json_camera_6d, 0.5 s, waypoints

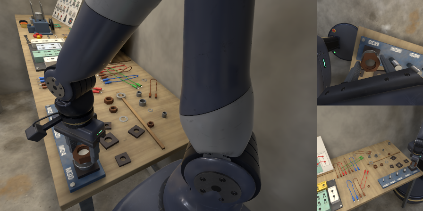R -200 126 461, -15 79 59, -92 -33 21, 58. Base. Camera 483, 15 -79 -59
{"arm": {"position": [-0.200, 0.126, 0.461], "rotation": [-0.365, 0.513, -0.776, -0.919, -0.333, 0.212], "gripper": 0.058}, "base": [0.000, 0.000, 0.000]}

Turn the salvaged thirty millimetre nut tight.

{"arm": {"position": [-0.200, 0.126, 0.462], "rotation": [0.442, 0.591, -0.675, -0.884, 0.159, -0.439], "gripper": 0.058}, "base": [0.000, 0.000, 0.000]}
